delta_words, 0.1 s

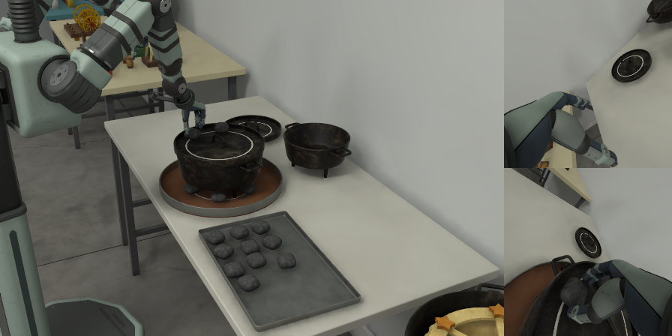R -184 755 1721, 1 100 0, 51 0 86, 47, tips 11 8 104, 20 68 105, 6 68 105, -8 36 47. L -383 625 2081, 0 100 1, -77 1 -64, 81, tips 12 10 103, 20 -88 105, 5 -90 106, -9 -34 55. Base. Camera 1675, 0 46 89, 100 0 0

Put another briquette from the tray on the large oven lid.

R right 17 up 27 near 29 cw 3 open 18t501491500i500511500m499511500r500499503 L left 1 near 1 tipaway 0t500500500i500499500m500500500r500500500 B500500500
